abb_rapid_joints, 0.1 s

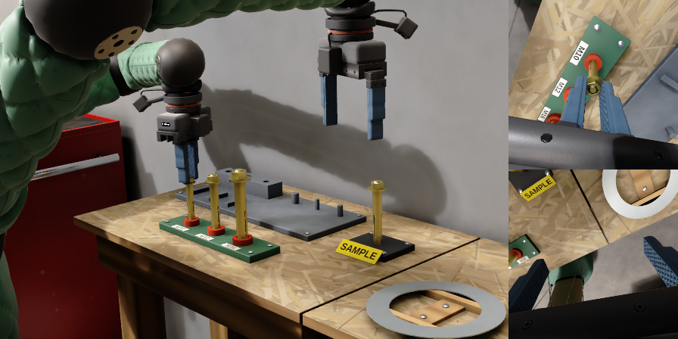R joints -13 127 27 111 127 -86 33, 620 -418 249, 0 0 -100, 0 -100 0, 110. L joints 100 30 -79 127 106 -97 -138, 515 -15 100, 0 0 -100, 84 54 0, 16. Torso joints 509. Camera -20 -1440 506, 41 87 -26, 90 -44 -5
T_ROB_R: MoveAbsJ [-12.6,127.1,27.2,111.2,127.3,-86.2,33.1], vmax, fine, tool0;
T_ROB_R: g_MoveTo 110.0;
T_ROB_L: MoveAbsJ [99.7,29.8,-78.9,127.0,106.0,-97.5,-138.0], vmax, fine, tool0;
T_ROB_L: g_MoveTo 16.1;
Set_torso [509.2];

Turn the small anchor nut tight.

T_ROB_L: MoveAbsJ [99.7,29.8,-78.9,127.0,105.9,-97.5,-138.0], vmax, fine, tool0;
T_ROB_L: g_MoveTo 31.1;
